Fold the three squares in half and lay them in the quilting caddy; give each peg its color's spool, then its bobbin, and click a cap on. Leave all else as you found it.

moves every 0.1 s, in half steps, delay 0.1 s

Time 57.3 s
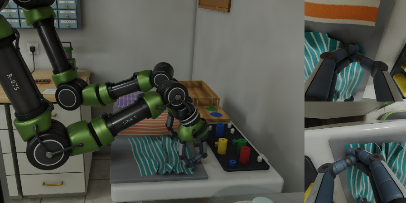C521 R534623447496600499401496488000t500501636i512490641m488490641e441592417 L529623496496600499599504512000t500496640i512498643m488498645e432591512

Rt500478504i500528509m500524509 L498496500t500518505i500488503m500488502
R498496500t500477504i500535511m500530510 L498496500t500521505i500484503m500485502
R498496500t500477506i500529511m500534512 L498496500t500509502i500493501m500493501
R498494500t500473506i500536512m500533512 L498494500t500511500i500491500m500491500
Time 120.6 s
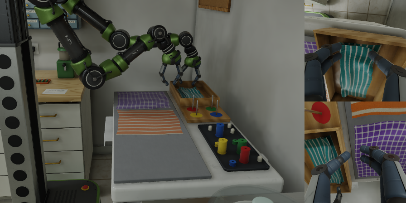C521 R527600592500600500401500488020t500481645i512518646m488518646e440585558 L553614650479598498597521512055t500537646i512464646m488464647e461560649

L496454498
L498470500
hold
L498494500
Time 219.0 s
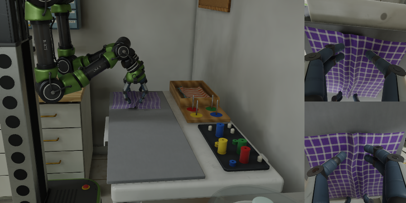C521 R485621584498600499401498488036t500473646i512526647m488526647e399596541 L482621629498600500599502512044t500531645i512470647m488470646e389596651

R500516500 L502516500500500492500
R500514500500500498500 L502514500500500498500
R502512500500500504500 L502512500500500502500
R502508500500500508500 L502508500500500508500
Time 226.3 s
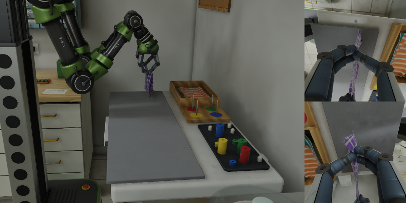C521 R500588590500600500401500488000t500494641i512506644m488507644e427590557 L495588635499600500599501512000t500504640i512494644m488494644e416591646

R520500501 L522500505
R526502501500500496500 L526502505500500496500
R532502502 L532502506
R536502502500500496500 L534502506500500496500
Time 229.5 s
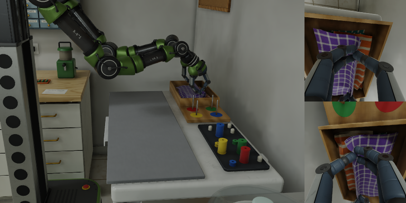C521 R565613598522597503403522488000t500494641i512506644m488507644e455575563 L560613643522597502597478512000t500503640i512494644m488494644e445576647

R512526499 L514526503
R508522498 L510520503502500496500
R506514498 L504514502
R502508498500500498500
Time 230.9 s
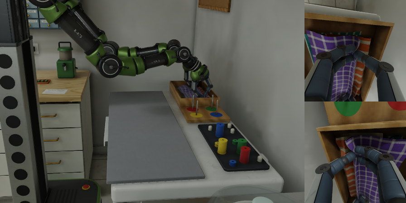C521 R568618598524597503404524488007t500487644i512511646m488512645e457573564 L564618644524597503596475512006t500512644i512488646m488488646e447575647

R508492500t500497501i500504501m500503501 L508492500t500504500
R508484500 L506484500
R504472500 L502474500
R498462500500502502500t500499500m500501500 L498462498500500502500i500500499m500500499
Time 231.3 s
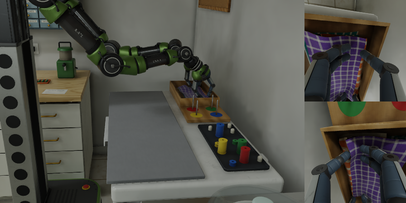C521 R570617598524597503404524488019t500481646i512518647m488517647e458572564 L565617644524597503596476512019t500519645i512483647m488483647e448574647

R490448499500502504500t500499500 L492448498500500504500
R482436499500500506500t500498500i500502500m500502500 L484436497500500506500
R472430498500500506500 L472430496500500508500
R460430496500500508500t500497500i500503500m500503500 L458428496498500508500
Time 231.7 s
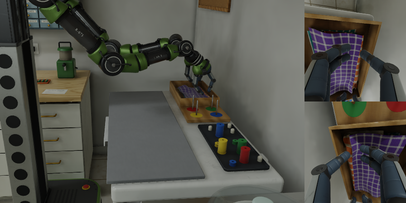C521 R569610598522597503403522488020t500480646i512518647m488518647e459572564 L564610644523597503597477512018t500518645i512483646m488483646e449573647

R436434493499500510500 L436432493497500510500
R412438489499500512500t500497500i500503500m500504500 L412436489499500510500
R392448488497500512500t500497500i500503500 L391448486499500512500
R381458486497500512500t500497500i500504500m500503500 L379460485499500512500
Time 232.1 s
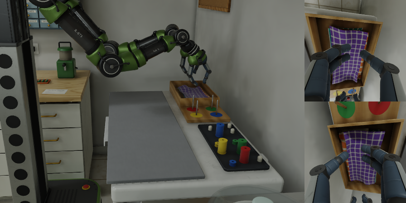C521 R560599597517598503402518488026t500478646i512521647m488521647e456574564 L555598643518598502598482512018t500518645i512483646m488483646e446575646

R375472483497500512500t500497500m500503500 L375472487499500514500
R375480481497500512500t500497500i500503500m500503500 L374482489499500514500
R379488479497500514500t500497500i500503500m500503500 L376488491499500514500
R383490476499500514500t500497500i500503500m500503500 L378492493497500514500
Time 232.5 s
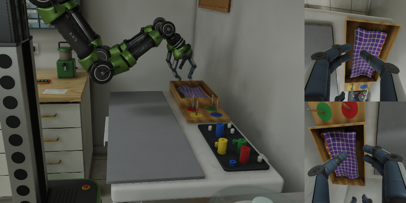C521 R540593595512599501401512488033t500474646i512524647m488524647e446581562 L535593641512599501599488512018t500518645i512483646m488483646e436582646

R387494474499502514500t500497500i500503500m500503500 L384492496497500514500
R393494474499502512500t500497500i500503500m500503500 L390494498499500512500
R405496477497500510500 L402496499499500510500
R419498480498500508500i500502500m500502500 L416498499500500508500
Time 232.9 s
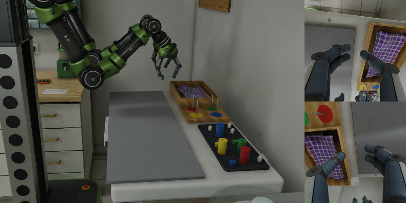C521 R521592591505600501401505488040t500471646i512528647m488528647e437587559 L516591640505600500599495512018t500518645i512483646m488483646e426587646

R439500483 L438500499500500508500
R459500488500500506500 L456500500
R476500493500500504500
hold
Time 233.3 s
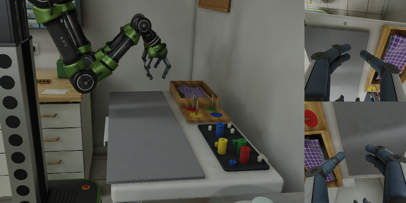C521 R510591588501600500401501488043t500469646i512529647m488530647e430589556 L504591640501600500599499512018t500518645i512483646m488483646e419590647

L496498500
hold
hold
B500496500
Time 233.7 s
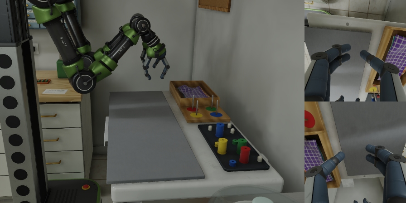C521 R509592587500600500401500488043t500469646i512530647m488530647e430590556 L503591640500600500599500512018t500518645i512483646m488483646e419590647

B501486500
B501471501
B502457502
B503447502
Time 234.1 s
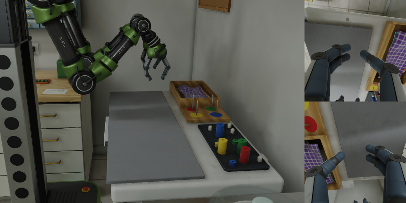C521 R510591578500600499401500488043t500469646i512530647m488530647e432590546 L504591631500600499599500513018t500518645i512483646m488483646e420590636

B503441501
B503441501
B503445502
B502454502
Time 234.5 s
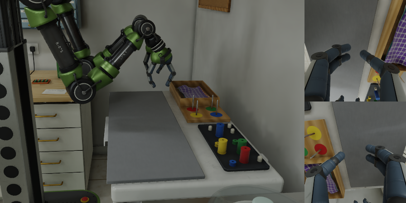C521 R514592555500600500401500488043t500469646i512530647m488530647e435590527 L508591607500600500599500513018t500518645i512483646m488483646e423590618

B501466501
L496500508 B501481500
hold
hold
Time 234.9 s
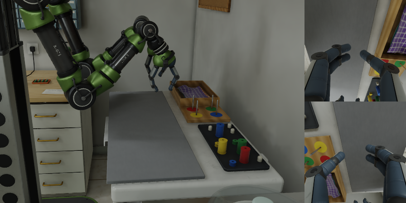C521 R516592543500600501401500487043t500469646i512530647m488530647e438590512 L510591595500600501599500513018t500518645i512483646m488483646e426590603

hold
hold
hold
hold
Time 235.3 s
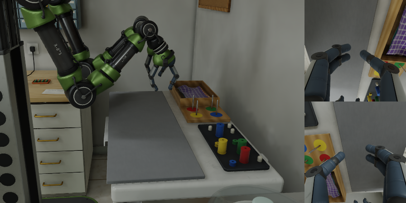C521 R516591545500600500401500487043t500469646i512530647m488530647e438590512 L509591597500600500599500513018t500518645i512483646m488483646e426590603

hold
hold
hold
hold
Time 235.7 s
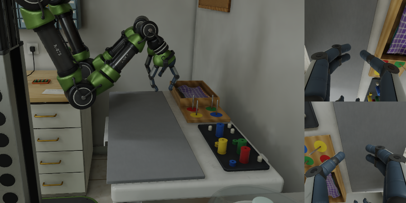C521 R516592544500600500401500487043t500469646i512530647m488530647e438590512 L510591596500600500599500513018t500518645i512483646m488483646e426590603

R498506500e502508500 L498506500e502508500
R498522498e502522500 L498522498e502522500
R498542498e500540500 L498542498e500540500
R498558500e496552498 L498558500e496552500
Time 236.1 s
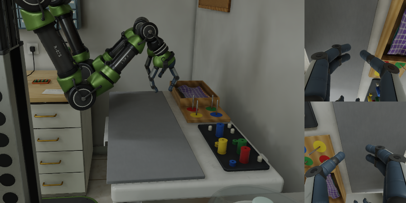C521 R516594544500600500401500487043t500469646i512530647m488530647e438591512 L510593596500600500599500513018t500518645i512483646m488483646e426591603

R498562500e496556498 L498562500e496556502
R498560500e498556498 L498560500e498556500
R498556500e500554500 L498556500e500554500
R498552500e502554500 L498552500e502554500
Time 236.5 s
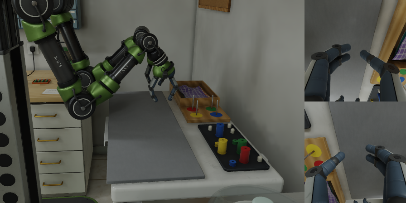C521 R516604544500600500401500487043t500469646i512530647m488530647e437600512 L510604596500600500599500513018t500518645i512483646m488483646e425600603

R498546500e506552502 L498546500e506552500
R498532500e510544505 L498532500e510544499
L498516500
hold
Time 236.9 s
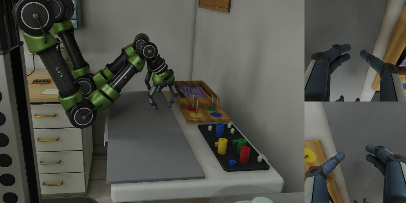C521 R516611544500600500401500487043t500469646i512530647m488530647e437608512 L510611596500600500599500513018t500518645i512483646m488483646e425609603

hold
hold
R507494488500504500500t500501500i500499500m500499500
R517488479500506500500
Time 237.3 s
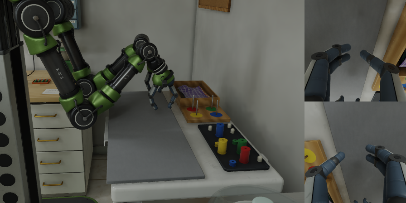C521 R516612544500600500401500487043t500469646i512530647m488530647e438610512 L509611596500600500599500513018t500518645i512483646m488483646e426610603

R530478464500512500500
R541472454500514500500
R551468445500518500500
R561468439500520500500
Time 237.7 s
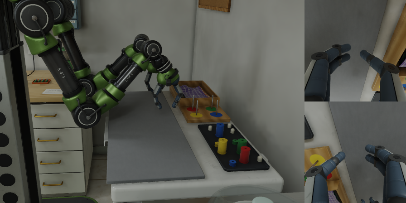C521 R522608538500600500400500494042t500470646i512529647m488529647e442608512 L510612596500600500599500513018t500518645i512483646m488483646e426610603

R572470436500524500500
R580474432500526500500
R588476431500526500500
R592480431500528498500
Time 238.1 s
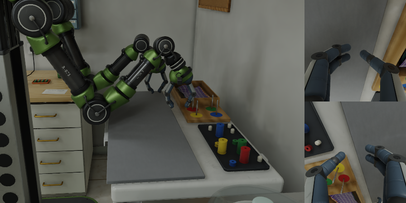C521 R534604528500600501400500508042t500470646i512529647m488529647e452604511 L510612596500600500599500513018t500518645i512483646m488483646e426610603

R598484433498528498500
R599488439498526498500
R597490451498524498500
R592494463500524498500
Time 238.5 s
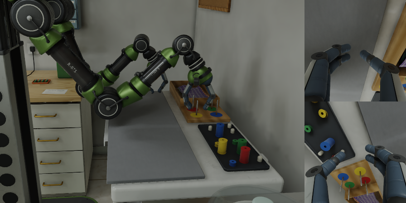C521 R551601517500600500403500523042t500470646i512529647m488529647e464597508 L510611596500600500599500513018t500518645i512483646m488483646e426610603

R585502475500522498500
R577508484500520498500
R563512491500516500500
R548510497500512500500
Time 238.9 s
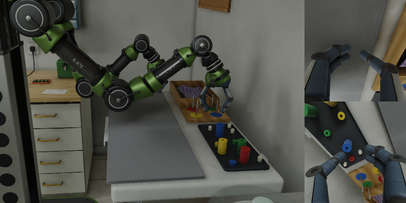C521 R565602512500600500406499535042t500470646i512529647m488529647e473589507 L510612596500600500599500513018t500518645i512483646m488483646e426611603

R530506500
hold
R502500500
hold
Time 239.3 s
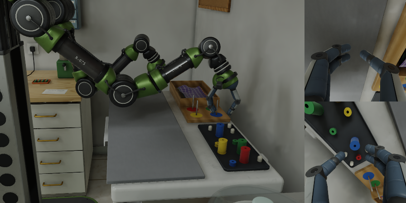C521 R571603512499600500408499539042t500470646i512529647m488529647e478585508 L510612596500600500599500513018t500518645i512483646m488483646e426611603

hold
R498506500
R500516502498500498500
R502528502
R502536504
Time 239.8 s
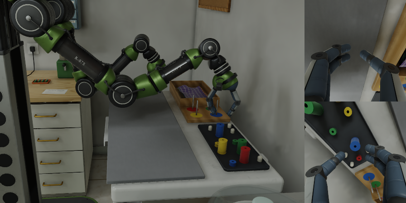C521 R571605512500600500408500539042t500470646i512529647m488529647e477586508 L510612596500600500599500513018t500518645i512483646m488483646e426611603

R500544504
R500548502
R500550500
R500546500
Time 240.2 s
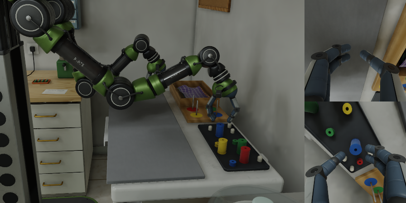C521 R572612513500600500408500539042t500470646i512529647m488529647e475587508 L510612596500600500599500513018t500518645i512483646m488483646e426611603

R498538500
R496530500
hold
R498506500
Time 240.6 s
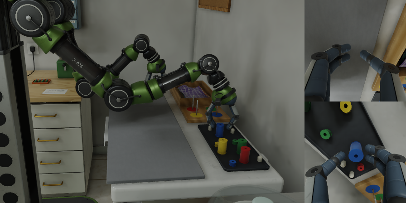C521 R572619513500600500408500539042t500470646i512529647m488529647e474589508 L510612596500600500599500513018t500518645i512483646m488483646e426611603

hold
hold
Rt500505500i500494500m500495500
Rt500506500m500494500
Rt500506500i500494500m500494500
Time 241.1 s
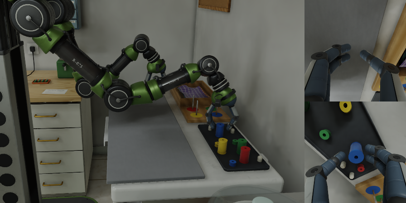C521 R572619513500600500408500539040t500471646i512528647m488528647e473589507 L510612596500600500599500513018t500518645i512483646m488483646e426611603

Rt500506500i500493500m500494500
Rt500506500i500494500m500494500
Rt500506500i500493500m500494500
Rt500501499i500498499m500494499
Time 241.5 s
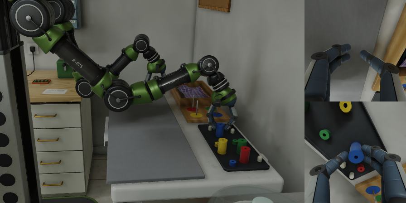C521 R572619513500600500408500539025t500479646i512520647m488521647e473589507 L510612596500600500599500513018t500518645i512483646m488483646e426611603

Rt500502499i500497499m500498499
Rt500506498i500495498m500497499
Rt500510497i500493498m500495498
Rt500511497i500492498m500494498
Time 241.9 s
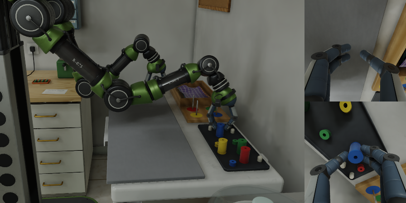C521 R572619513500600500408500539023t500479646i512519647m488519647e473589507 L510612596500600500599500513018t500518645i512483646m488483646e426611603

Ri500491497m500493498
hold
hold
R498490500
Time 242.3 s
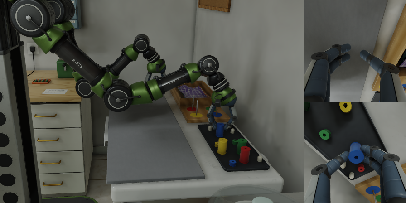C521 R572619513500600500408500539021t500481645i512519647m488519647e473589507 L510612596500600500599500513018t500518645i512483646m488483646e426611603

R498482500500502500500
R498470500
R498462502
R498452502
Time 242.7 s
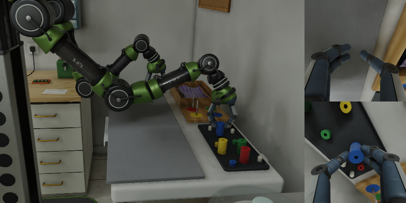C521 R572617513500600500408500539021t500481645i512519647m488519647e474589508 L510612596500600500599500513018t500518645i512483646m488483646e426611603

R498446502
R500438506
R499432510
R501432516
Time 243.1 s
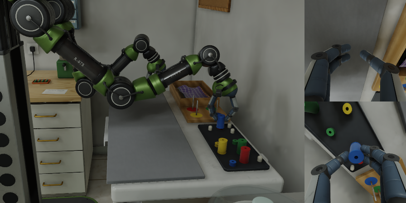C521 R572609513500600500408500540021t500481645i512519647m488519647e476586508 L510612596500600500599500513018t500518645i512483646m488483646e426611603

R503436524
R504440536
R505442550
R507446564
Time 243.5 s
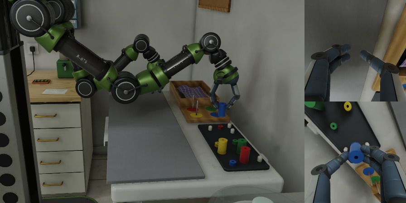C521 R572599517500600500408500540021t500481645i512519647m488519647e480582510 L510612596500600500599500513018t500518645i512483646m488483646e426611603

R506452574
R506462576
R506470576
R506476574
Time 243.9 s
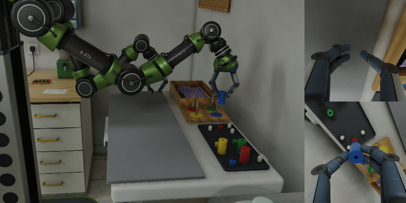C521 R574590530500600499408500540021t500481645i512519647m488519647e484574518 L510612596500600500599500513018t500518645i512483646m488483646e426611603

R506480572
R506484570
R506488566
R507490562
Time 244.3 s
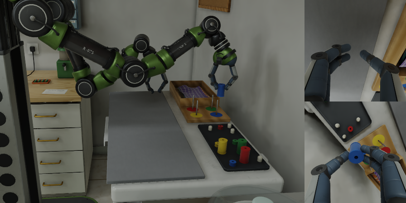C521 R575587540500600499408500540021t500481645i512519647m488519647e485570523 L510612596500600500599500513018t500518645i512483646m488483646e426611603

R507492558
R505492554
R503494548
R502496540
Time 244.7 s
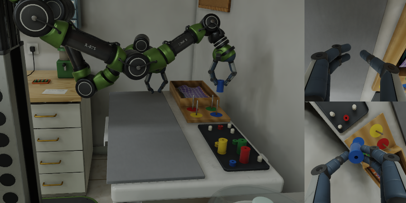C521 R577586551500600499408500540021t500481645i512519647m488519647e486565529 L510612596500600500599500513018t500518645i512483646m488483646e426611603

R502498530
hold
hold
hold
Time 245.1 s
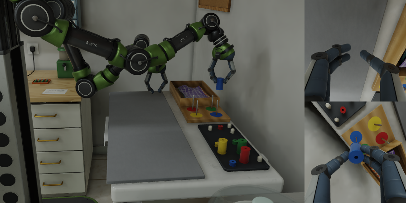C521 R577586557500600500408500540021t500481645i512519647m488519647e487561532 L510612596500600500599500513018t500518645i512483646m488483646e426611603

hold
R496506500502500500500
R496514500502500502500
R496526500
R496534500502500502500
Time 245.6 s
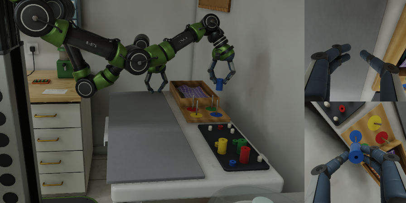C521 R577587557500600500408500540021t500481645i512519647m488519647e487562532 L510612596500600500599500513018t500518645i512483646m488483646e426611603

R496540500
R498540500
R498536500
R496528500
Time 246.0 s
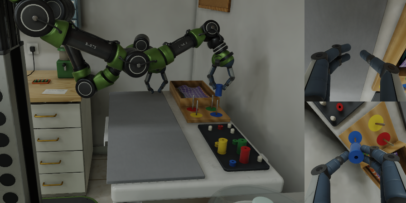C521 R577594557499600501408499540021t500481645i512519647m488519647e486564531 L510612596500600500599500513018t500518645i512483646m488483646e426611603

R496516500
hold
R498500500
hold
